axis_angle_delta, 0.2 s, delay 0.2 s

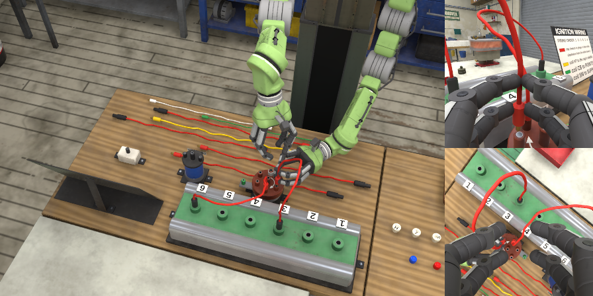R 736 -61 1207, 21 17 -96, 64 -77 0, 25, tips 18 -21 147, 18 20 147, -18 20 147, -18 -21 147. L 646 -49 970, 76 -65 2, -65 -76 0, 0, tips 19 9 145, 18 -6 144, -18 -12 146, -18 13 146. Base. Camera 1533 69 2252, -58 -20 -79, -29 96 -2

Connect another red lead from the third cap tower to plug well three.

right position: 0.0 0.0 0.0; gripper: 2.6; thumb: 0.0 0.0 0.1; index: 0.0 0.0 0.0; middle: 0.0 0.1 0.0; ring: 0.0 0.0 0.0
left position: -0.1 0.0 -1.0; rotation: 0.29 0.80 -0.52 0.1; thumb: 0.0 -2.3 -1.4; index: 0.0 3.1 -2.0; middle: 0.0 3.8 -2.4; ring: 0.0 -3.7 -2.3
base: 0.0 0.0 0.0
